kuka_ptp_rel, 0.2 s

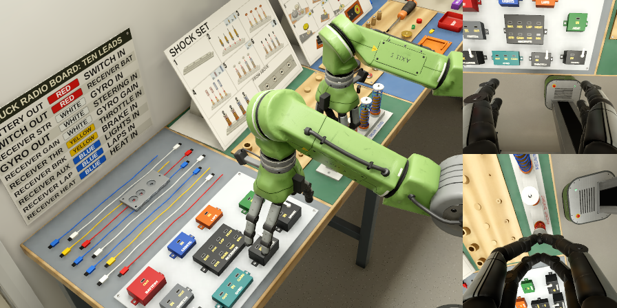R joints -24 12 37 60 126 140 -18, 526 3 109, 0 0 -100, -98 20 0, 1, tips 18 -8 146, 18 9 146, -18 6 146, -18 -4 146. L joints 16 -16 71 59 118 151 -169, 472 311 151, 0 0 -100, 0 -100 0, 126, tips 18 74 147, 18 -74 147, -18 -74 147, -18 74 147. Torso joints 812. Base. Camera 117 815 910, 49 -54 -69, -79 -61 -8

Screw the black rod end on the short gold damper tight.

R: PTP_REL {A1 0.90, A2 2.48, A3 -4.24, A4 2.47, A5 -0.61, A6 1.37, A7 22.18}
R: GRIP(0.0)
L: PTP_REL {A1 0.00, A2 -0.05, A3 0.04, A4 0.03, A5 -0.01, A6 0.02, A7 -0.01}
